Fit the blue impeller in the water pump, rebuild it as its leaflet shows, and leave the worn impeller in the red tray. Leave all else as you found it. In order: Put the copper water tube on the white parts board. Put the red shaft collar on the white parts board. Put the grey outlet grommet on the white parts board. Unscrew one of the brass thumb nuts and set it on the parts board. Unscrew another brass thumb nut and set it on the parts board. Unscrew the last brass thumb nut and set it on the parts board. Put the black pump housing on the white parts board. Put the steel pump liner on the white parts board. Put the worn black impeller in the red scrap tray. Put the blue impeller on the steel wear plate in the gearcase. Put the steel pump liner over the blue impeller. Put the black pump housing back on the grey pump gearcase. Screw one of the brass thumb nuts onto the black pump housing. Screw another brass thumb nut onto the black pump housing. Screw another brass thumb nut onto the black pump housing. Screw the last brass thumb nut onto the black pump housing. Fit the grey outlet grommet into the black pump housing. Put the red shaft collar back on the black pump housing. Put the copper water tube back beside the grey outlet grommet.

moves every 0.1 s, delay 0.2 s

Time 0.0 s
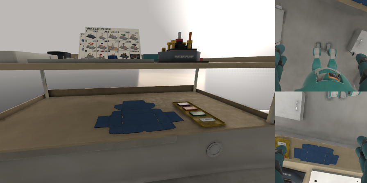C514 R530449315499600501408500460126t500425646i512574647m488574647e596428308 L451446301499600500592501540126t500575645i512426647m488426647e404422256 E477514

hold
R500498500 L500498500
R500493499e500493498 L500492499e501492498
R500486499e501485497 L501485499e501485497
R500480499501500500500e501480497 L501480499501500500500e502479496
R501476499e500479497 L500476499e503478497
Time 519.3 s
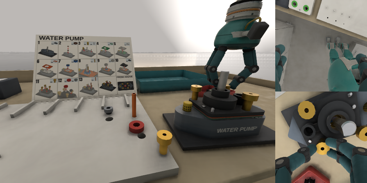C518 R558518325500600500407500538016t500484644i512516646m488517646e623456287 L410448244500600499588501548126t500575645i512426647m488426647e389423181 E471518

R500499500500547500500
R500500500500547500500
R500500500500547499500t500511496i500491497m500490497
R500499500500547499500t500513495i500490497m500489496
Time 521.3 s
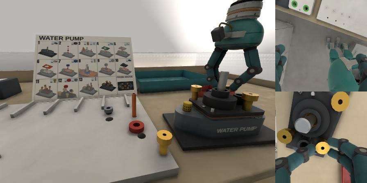C518 R558518325500600500440500580020t500481644i512519646m488519646e623456287 L410448244500600499588501548126t500575645i512426647m488426647e389423181 E471518

R500500500499454500500
R500500501499454500500m500499499
R500500501500453501500
R500500501500457501500
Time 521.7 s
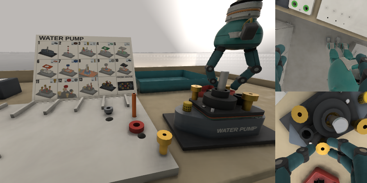C518 R558518325500600500402500521020t500481644i512518646m488519646e623457288 L410448244500600499588501548126t500575645i512426647m488426647e389423181 E471518

R500500500500473500500
hold
hold
R500499500500500500500t500501500
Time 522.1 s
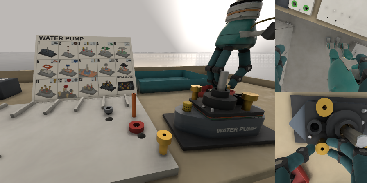C518 R558518326500600500402500480020t500481645i512518646m488519646e623457287 L410448244500600499588501548126t500575645i512426647m488426647e389423181 E471518

hold
R500500501t500498501i500498501m500498501
R500500501500501500500i500497501m500497501
R500500500500502500500i500502501
R500500500500503500500t500503499i500499499m500499499
R501500500500505500500t500509497i500494498m500495498
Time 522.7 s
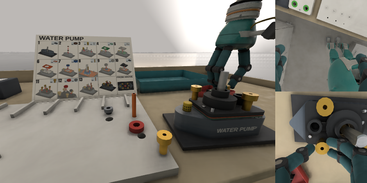C518 R558518326500600500402500480021t500480645i512517647m488518646e623457288 L410448244500600499588501548126t500575645i512426647m488426647e389423181 E471518

R501500500500516500500t500515494i500489496m500490496
R500500500500528499500t500513495
R500500500501538499500t500510497i500492498
R500500500501544500500
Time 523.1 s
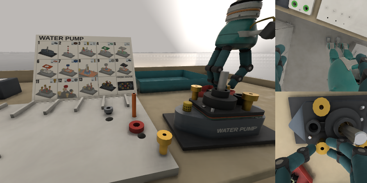C518 R558518326500600500400500499017t500483644i512516646m488518646e623457288 L410448244500600499588501548126t500575645i512426647m488426647e389423181 E471518

R500500499500546500500i500492497
R500500499500546500500t500512495i500490496m500489496
R500500500500547499500t500510496i500492497m500490497
R500500500500547499500t500512495i500491497m500489496
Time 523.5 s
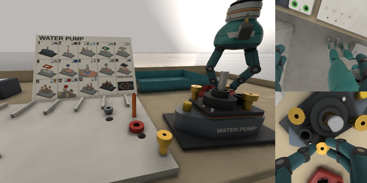C518 R558518325500600500415500553017t500483645i512516646m488517646e623456287 L410448244500600499588501548126t500575645i512426647m488426647e389423181 E471518

R500500500501547500500t500514494i500490496m500487495
R500500499501546500500i500489496
R500500500500547500500
R501500500500543500500
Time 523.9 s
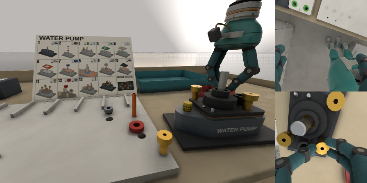C518 R558518325500600500479500598016t500483645i512515646m488517646e623456288 L410448244500600499588501548126t500575645i512426647m488426647e389423181 E471518

R501500499500527499500
R501500499
R501500499500501500500
hold
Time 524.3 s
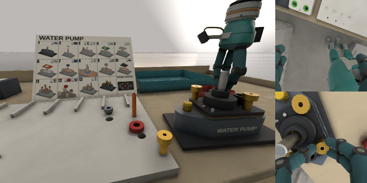C518 R557518325500600500528500596016t500483645i512515646m488517646e622456288 L410448244500600499588501548126t500575645i512426647m488426647e389423181 E471518

hold
Rt500511496i500492497m500490497
R501500499500495500500t500504499i500497499m500497499
R501500499500482500500t500499500i500501500m500501500e501496498
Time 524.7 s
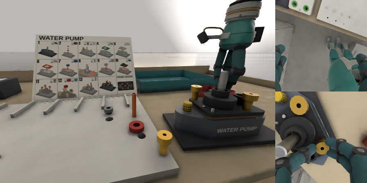C518 R557518325500600500530500595016t500483645i512515646m488517646e622456288 L410448244500600499588501548126t500575645i512426647m488426647e389423181 E471518

R502500499499469500500t500498500i500502500m500502500
R502500500499460500500
R501500500500455500500
R500500500500454500500
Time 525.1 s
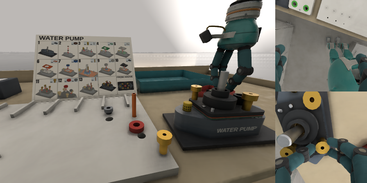C518 R558518325500600500488500599021t500481645i512519646m488519646e623455287 L410448244500600499588501548126t500575645i512426647m488426647e389423182 E471518

R500500500499453500500
R501500500499453500500
R501500500500454500500
R500500501500453500500
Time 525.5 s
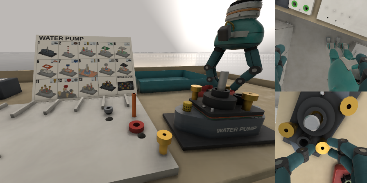C518 R558518325500600500427500568021t500481645i512519646m488519646e623456287 L410448244500600499588501548126t500575645i512426647m488426647e389423181 E471518

R500500501500453500500
R500500501499453500500m500499500
R500500501499457500500
R500500500500473500500
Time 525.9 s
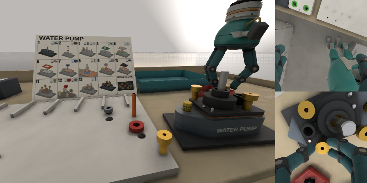C518 R558518326500600500401500512021t500481645i512518646m488520646e623457287 L410447244500600499588501548126t500575645i512426647m488426647e389423181 E471518

hold
R500500500
hold
Rt500503500i500497500m500497500
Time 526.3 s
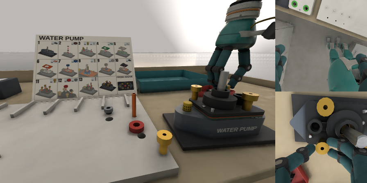C518 R558518326500600500402501479021t500481645i512518646m488519646e623457288 L410447244500600499588501548126t500575645i512426647m488426647e389423181 E471518

R500500500500501501500t500501500i500499500m500499500
R500500500500502501500t500506498i500495499m500495499
R500500500500503500500t500512495i500491497m500491497
R500500500500505500500t500515494i500489496m500488496
R500500500500516500500m500489496
